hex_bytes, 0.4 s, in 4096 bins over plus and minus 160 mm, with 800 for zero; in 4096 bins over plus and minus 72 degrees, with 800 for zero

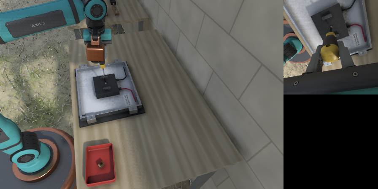R -173 516 684, -1 100 1, 99 1 12, 31. Camera 734, 2 75 66, 100 -3 0

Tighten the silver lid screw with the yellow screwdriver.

81582680980B7EC2CDCE3
